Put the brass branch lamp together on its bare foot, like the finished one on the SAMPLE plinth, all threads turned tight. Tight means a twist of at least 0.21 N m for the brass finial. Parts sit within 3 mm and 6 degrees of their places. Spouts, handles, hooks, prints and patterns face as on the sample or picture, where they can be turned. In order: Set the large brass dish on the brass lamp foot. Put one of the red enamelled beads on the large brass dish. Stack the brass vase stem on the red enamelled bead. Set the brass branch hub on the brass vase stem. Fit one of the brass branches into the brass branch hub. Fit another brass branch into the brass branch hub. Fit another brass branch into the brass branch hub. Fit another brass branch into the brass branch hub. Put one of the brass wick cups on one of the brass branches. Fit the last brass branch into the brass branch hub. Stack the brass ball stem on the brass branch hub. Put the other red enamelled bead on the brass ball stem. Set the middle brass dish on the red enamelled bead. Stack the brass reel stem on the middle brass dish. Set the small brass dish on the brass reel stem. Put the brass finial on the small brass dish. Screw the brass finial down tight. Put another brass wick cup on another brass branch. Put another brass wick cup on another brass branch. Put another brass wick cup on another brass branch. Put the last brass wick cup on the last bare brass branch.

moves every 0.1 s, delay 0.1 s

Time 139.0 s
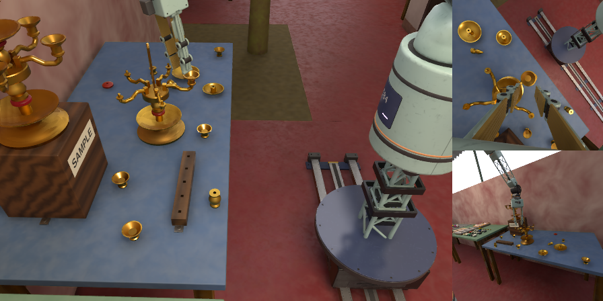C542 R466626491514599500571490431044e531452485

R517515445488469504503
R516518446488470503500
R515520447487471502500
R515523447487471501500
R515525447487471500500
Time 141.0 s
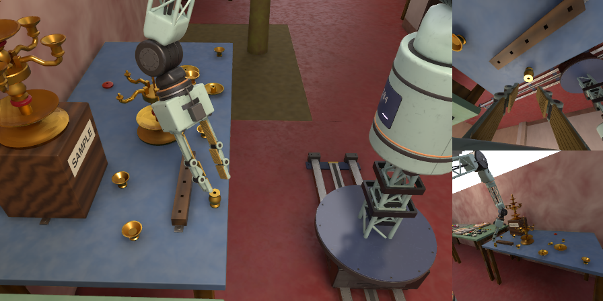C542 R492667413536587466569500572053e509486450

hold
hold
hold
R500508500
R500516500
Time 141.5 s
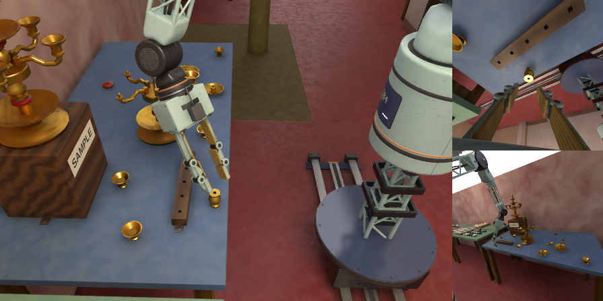C542 R491667413536587466569500572053e509486450

R500522500
R501522500
R500517500
R500511500
hold
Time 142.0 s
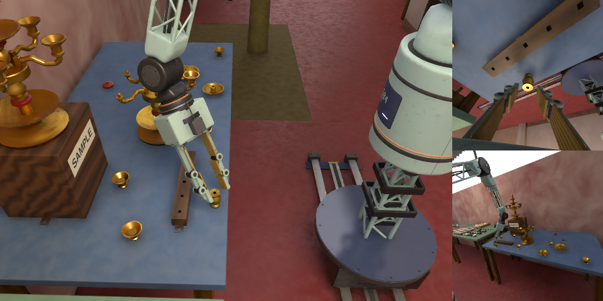C542 R492677413537587466569499572053e505494450

hold
hold
hold
R500500500500500500460
R500500500499500500460
R500500500500500500460
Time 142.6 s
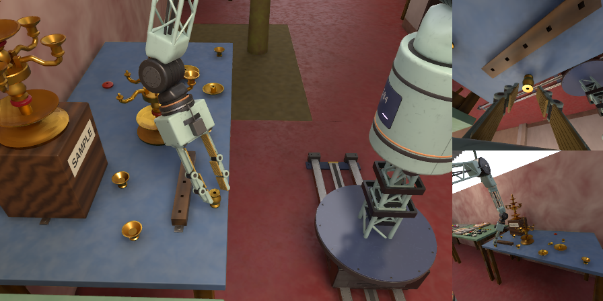C542 R492678413536587466569500572053e505495450

R500500500500500500460
R500500499500500500461
hold
hold
hold
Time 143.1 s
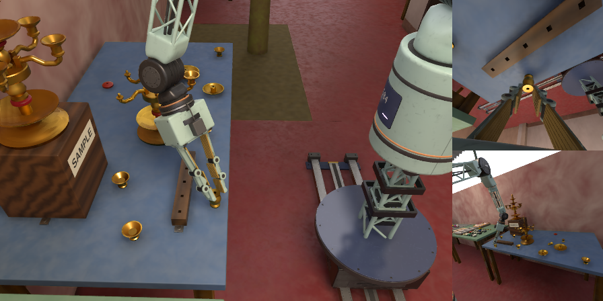C542 R492678413536587466569500572029e505495450

hold
hold
R499501500
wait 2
R500501500
hold
R500500500
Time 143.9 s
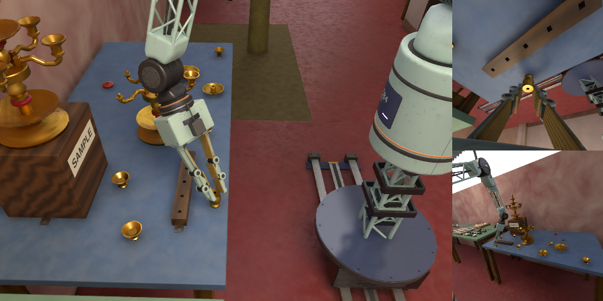C542 R491678413536587466569500572029e505495450

R500495500
R499488501
R497478505500502500500
R494470511500505500500
R489464520500510499500
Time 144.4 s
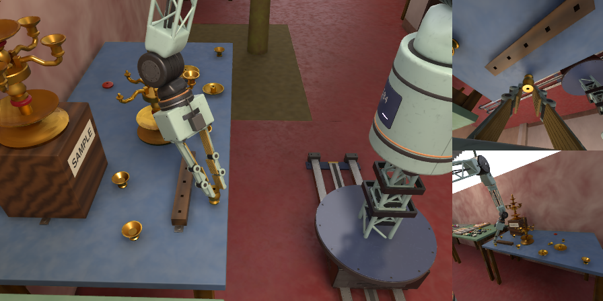C542 R491673414535587465570500571029e507491451

R483459529500514499500
R479456535500517499500
R478455538500519499500
R477456540501520499500
R476456540501520499500
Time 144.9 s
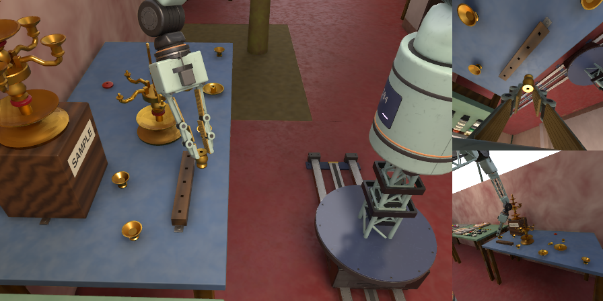C542 R482650430524587457587500549029e516472469

R476457540500519500500
R476458541500519500500
R476458541500520500500
R476458541500520500500
R476458541500520500500
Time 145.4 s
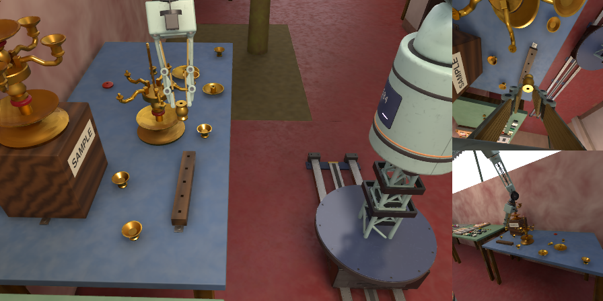C542 R468626453506587451599499511029e529455487

R476458542500521500500
R475459543500521500500
R474459543500521501500
R475461543500521501500
R476464542500521501500
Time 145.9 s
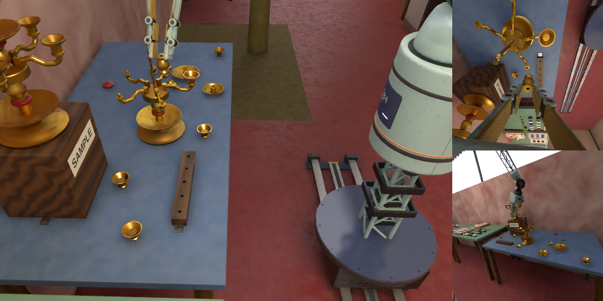C542 R453601479485587452595499468029e546441501

R478470537500519501500
R481478531501516501500
R485490524501512501500
R490499516501508501500
R494505508500505501500
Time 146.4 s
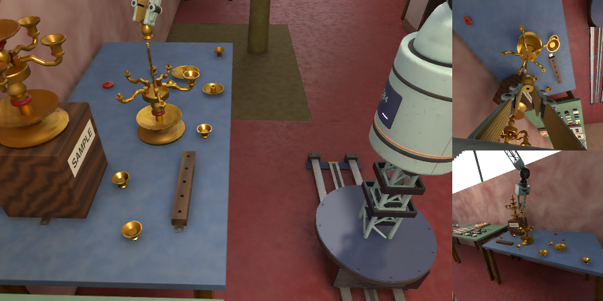C542 R444589496472587459582499442029e551437505

R499505502
R500503500
R500501500
hold
hold
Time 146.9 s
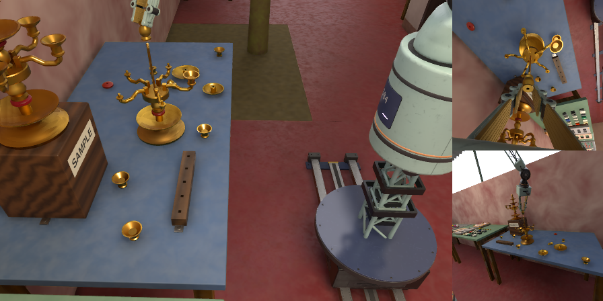C542 R442592498469586460579500439029e551438506

hold
R500503500
R500507500
R500509500
R501507500
R501505500
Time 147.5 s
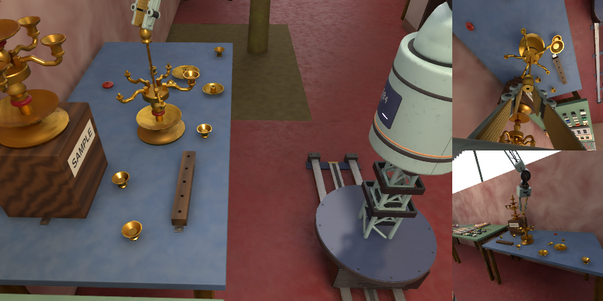C542 R442594498469586460579500439029e549440506

R500504500
R500503500
hold
hold
hold
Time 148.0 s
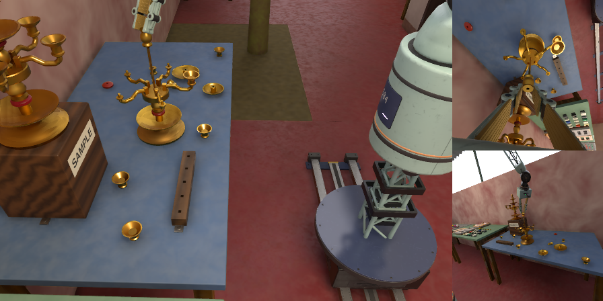C542 R442597498469586460579500439029e548440507

hold
R500504500
R500512500
R500523500
R501532500
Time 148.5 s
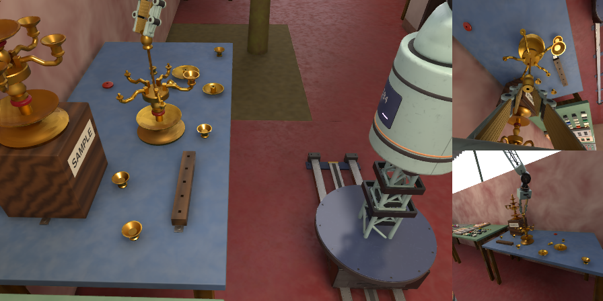C542 R442599498469586460579500439029e547442507

R499542499
R500540500
R501539501
R500540500
R500534500
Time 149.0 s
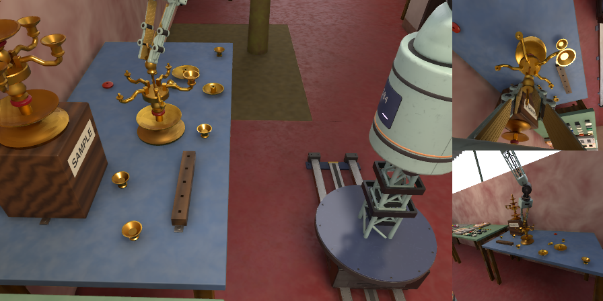C542 R442622498470586459579499439028e536453511

R501527500
R501520500
R500514500
R500508501
R500505500
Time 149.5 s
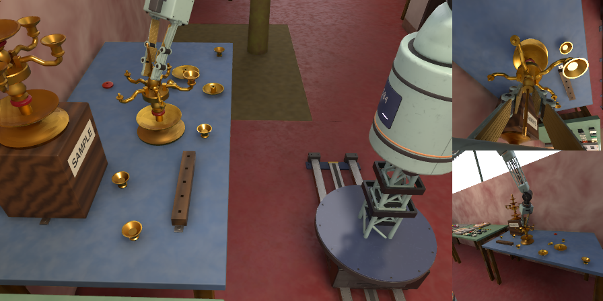C542 R442635498469586460579500439028e529462513

R500502500
hold
hold
hold
R500500500500500500517
hold
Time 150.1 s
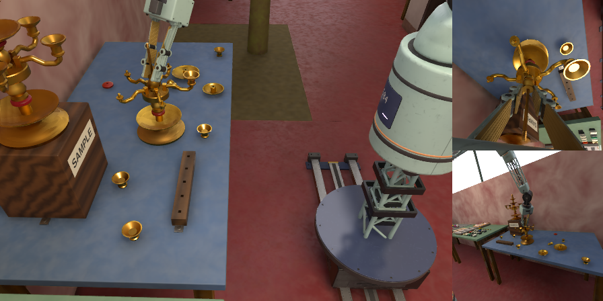C542 R442636498469586460579500439030e528463513

hold
hold
hold
hold
R500494500
R501488500
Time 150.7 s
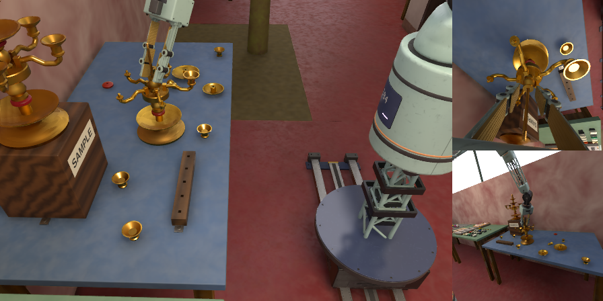C542 R442636498469586460579500439045e528463513

R502482501
R503482504501500499500
R508487513501499498500
R513494524501498497500
R506501534500499497500
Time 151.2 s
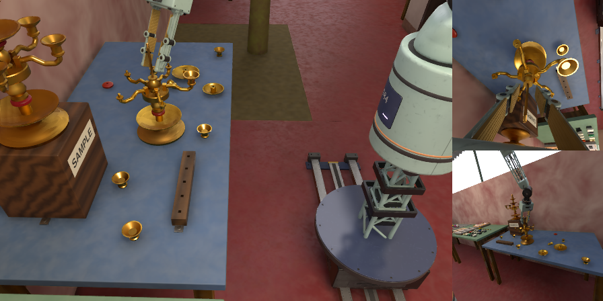C542 R445628502471587461580499440045e533457513

R494505539500501498503
R478511545500504498500
R466514547500507499509
R458517546501508500500
R455519543501508502507
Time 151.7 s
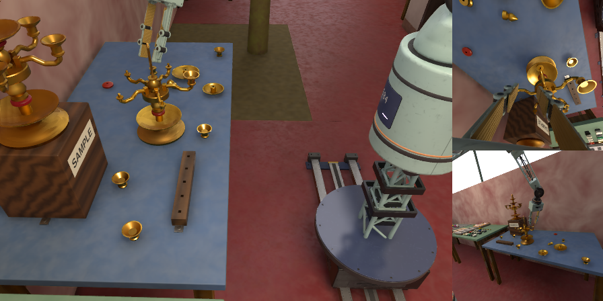C542 R435632525472588462576496435054e530466526

R454522541501509503500
R454524539501510503505
R453526537502510504500
R452528537502510504500
R453529536501509504500
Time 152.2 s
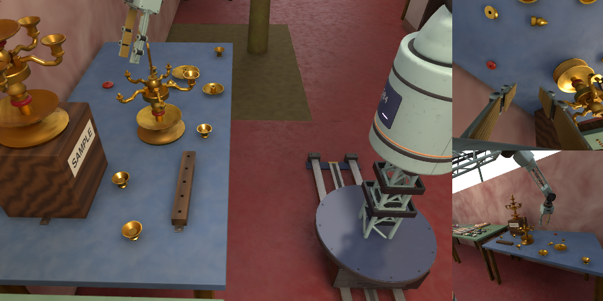C542 R410645548467589467565496424066e519489537

R452530534501509505500
R452533532502510505500
R454534529502510505500
R458533526501509505500
R464531522501507505500
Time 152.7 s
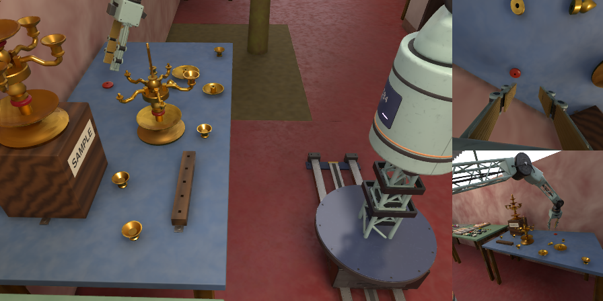C542 R386663566462588473553497415066e509522545

R474527514501505505500
R483522508502504505500
R490514503
R495508500
R498503499
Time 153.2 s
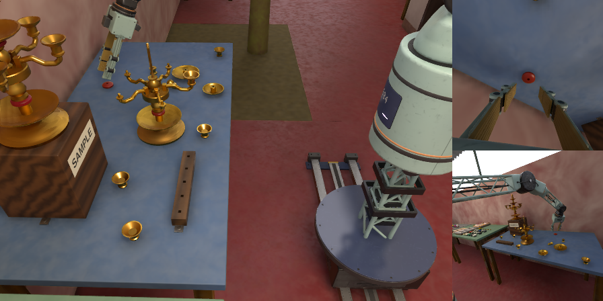C542 R376675572457587476548499412066e506545547

hold
hold
R500500500
hold
hold
R500508500
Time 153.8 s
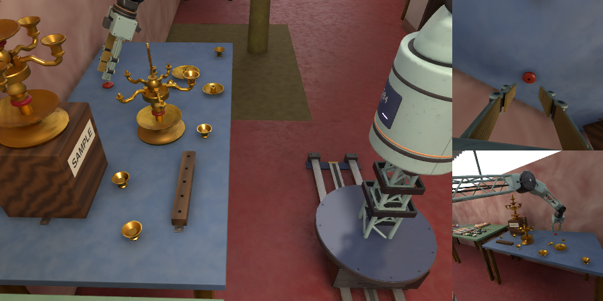C542 R376675572456587477547500412066e506544547

R501516500
R501523499
R500522500
R499517500
R500511500
